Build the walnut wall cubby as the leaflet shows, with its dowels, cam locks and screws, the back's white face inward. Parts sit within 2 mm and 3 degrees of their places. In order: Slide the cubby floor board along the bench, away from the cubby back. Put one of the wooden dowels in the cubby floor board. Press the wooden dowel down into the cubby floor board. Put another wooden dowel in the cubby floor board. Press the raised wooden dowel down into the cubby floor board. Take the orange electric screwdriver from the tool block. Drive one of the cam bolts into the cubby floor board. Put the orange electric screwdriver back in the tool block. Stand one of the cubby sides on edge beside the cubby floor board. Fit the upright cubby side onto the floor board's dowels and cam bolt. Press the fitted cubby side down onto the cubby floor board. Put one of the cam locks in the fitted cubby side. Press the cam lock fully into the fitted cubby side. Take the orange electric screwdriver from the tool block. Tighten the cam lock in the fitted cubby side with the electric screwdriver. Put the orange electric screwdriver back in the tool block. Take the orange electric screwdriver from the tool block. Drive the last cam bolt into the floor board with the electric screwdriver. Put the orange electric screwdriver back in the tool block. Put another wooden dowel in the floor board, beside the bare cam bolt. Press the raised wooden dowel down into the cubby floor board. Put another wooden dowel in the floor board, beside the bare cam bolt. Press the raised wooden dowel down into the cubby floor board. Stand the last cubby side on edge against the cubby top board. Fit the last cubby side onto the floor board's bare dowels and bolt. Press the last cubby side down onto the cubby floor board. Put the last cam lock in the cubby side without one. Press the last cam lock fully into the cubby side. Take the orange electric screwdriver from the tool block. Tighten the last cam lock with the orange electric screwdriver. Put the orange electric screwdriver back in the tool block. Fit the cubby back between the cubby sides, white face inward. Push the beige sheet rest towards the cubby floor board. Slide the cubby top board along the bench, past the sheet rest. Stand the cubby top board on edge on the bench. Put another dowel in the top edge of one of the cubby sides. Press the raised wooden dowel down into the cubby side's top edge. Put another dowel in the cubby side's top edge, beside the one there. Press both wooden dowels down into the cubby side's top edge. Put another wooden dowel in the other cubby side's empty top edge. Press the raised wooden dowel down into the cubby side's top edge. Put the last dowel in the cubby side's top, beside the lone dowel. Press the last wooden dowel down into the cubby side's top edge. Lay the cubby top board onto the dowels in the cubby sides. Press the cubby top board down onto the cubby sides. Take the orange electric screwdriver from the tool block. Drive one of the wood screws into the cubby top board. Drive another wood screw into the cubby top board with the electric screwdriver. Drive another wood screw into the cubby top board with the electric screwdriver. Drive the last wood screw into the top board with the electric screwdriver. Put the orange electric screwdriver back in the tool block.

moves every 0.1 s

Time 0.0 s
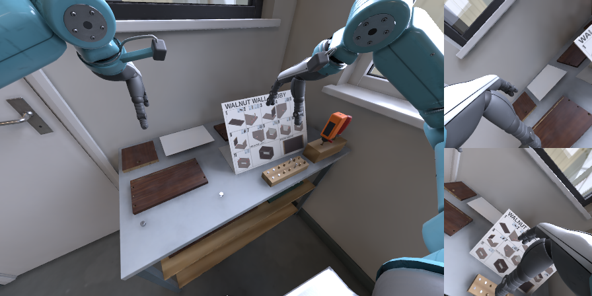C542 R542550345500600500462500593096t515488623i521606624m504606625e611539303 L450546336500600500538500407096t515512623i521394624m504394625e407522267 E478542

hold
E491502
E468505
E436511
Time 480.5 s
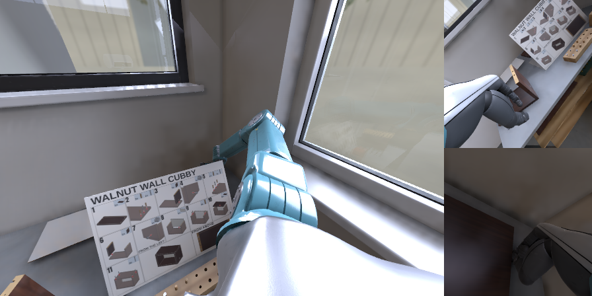C529 R492640420504600494493507600000t521544580i518546624m506544574e533544360 L403591221501600500531499405007t515469624i516437626m507456575e426580140 E425529

R494482498500501494500i500498499
R493479497500501493500i499500500
R492477496500501492500i499503501
R491477496501501492500
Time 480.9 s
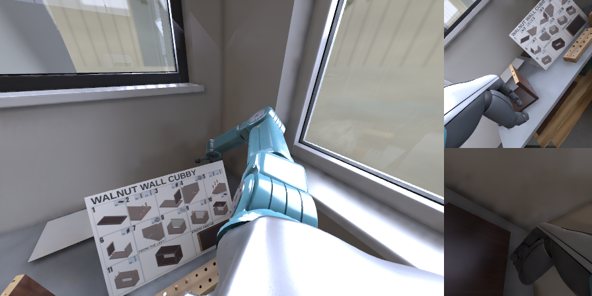C529 R490633419512599494494507600000t521544580i518545624m506544574e533541360 L403591221501600500531499405007t515469624i516437626m507456575e426580140 E425529

R489477495502500492500i500502501
R488478494502500491500
R487478493502500491500
R486479492503500492500
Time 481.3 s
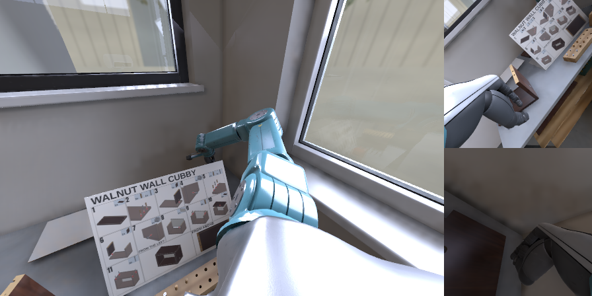C529 R485622417526597497496504600000t521544580i518548625m506544574e532542360 L403591221501600500531499405007t515469624i516437626m507456575e426580140 E425529

R485481491504501492500
R484482491504501492500
R484484491504500492500
R485486491504500493500
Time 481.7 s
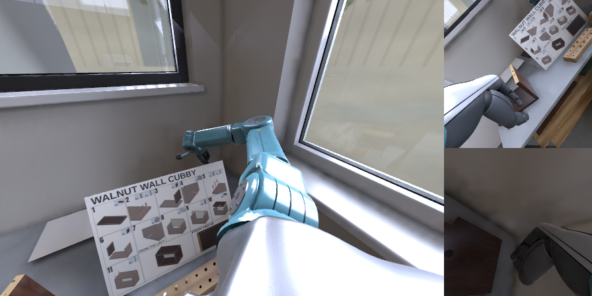C529 R479614413536593503496499600000t521544580i518548625m506544574e529548361 L403591221501600500531499405007t515469624i516437626m507456575e426580140 E425529

R486488492503500494500
R489491494503500495500
R492495495502500496500
R496498497
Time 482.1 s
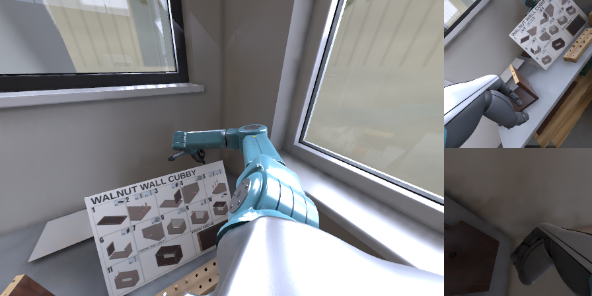C529 R475610410543590506496495600000t521544580i518548625m506544574e525554361 L403591221501600500531499405007t515469624i516437626m507456575e426580140 E425529

R498499499
hold
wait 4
R501501501
hold
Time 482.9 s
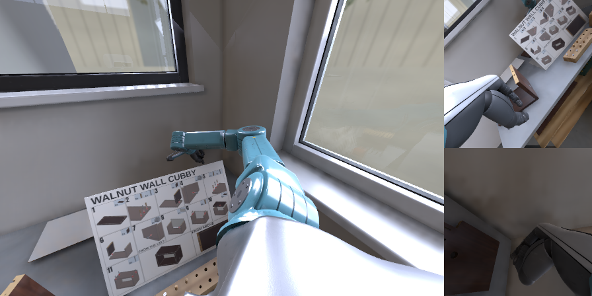C529 R475610410543590506496495600000t521544580i518548625m506544574e524555361 L403591221501600500531499405007t515469624i516437626m507456575e426580140 E425529

hold
hold
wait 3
R505505503499500503500
R511511506497499506500
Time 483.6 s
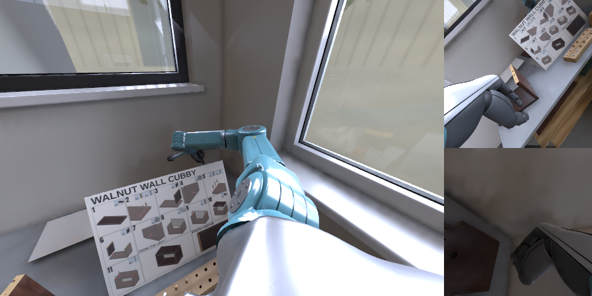C529 R475611411542591506496495600000t521544580i518548625m506544574e525554361 L403591221501600500531499405007t515469624i516437626m507456575e427580140 E425529

R519517510494498509500
R523522512492498512500
R525523513492499514500e516472497
R525523514492499514500
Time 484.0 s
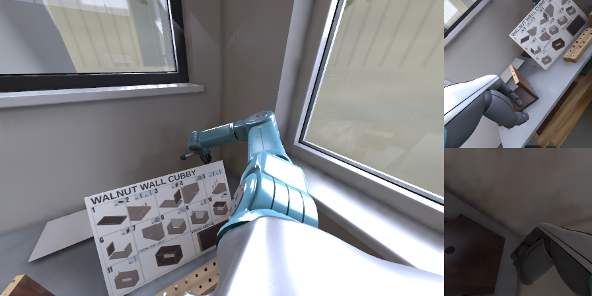C529 R484620415528596497494505600000t521544580i518548625m506544574e532543360 L403591221501600500531499405007t515469624i516437626m507456575e426580140 E425529

R525523514492499514500
R524524513493498513500
R518521511495499511500
R512520507496499508500
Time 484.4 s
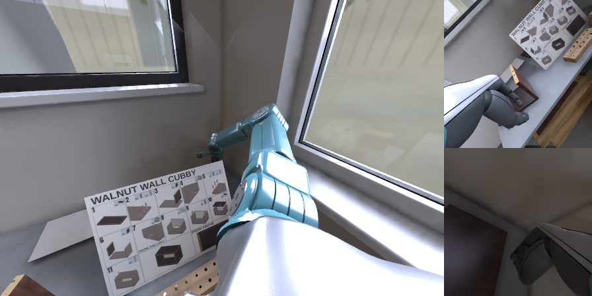C529 R492629420510599487491514599000t521544580i518548625m506544574e535539359 L403591221501600500531499405007t515469624i516437626m507456575e426580140 E425529

R506518503
R503517501499500502500
R500516500
R499515500
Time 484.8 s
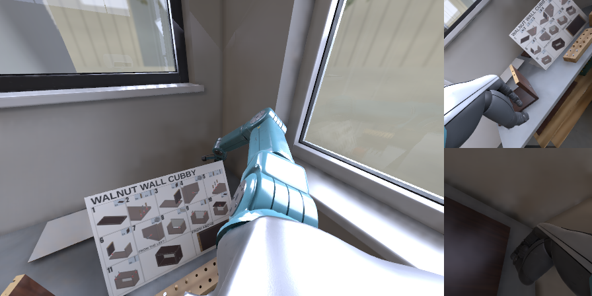C529 R494637421506599485490516598000t521544580i518548625m506544574e534543360 L403591221501600500531499405007t515469624i516437626m507456575e426580140 E425529

R499515499
R499513500
R497508498
R495502497
